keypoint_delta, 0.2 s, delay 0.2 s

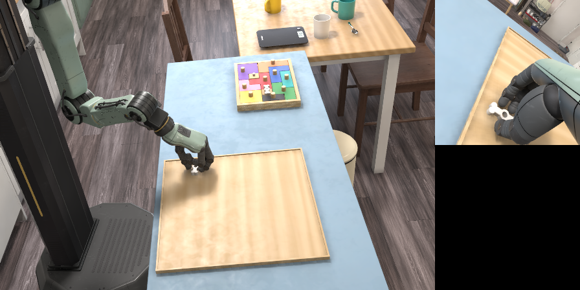R -160 1021 1219, -1 100 0, 99 1 -12, 22, tips 20 35 149, 31 76 150, 8 76 150, -13 48 80. Base. Camera 1848, -5 61 79, 100 9 0

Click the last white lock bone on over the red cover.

R500500500522501497478500502t500506500i499491500m500493500r500500500
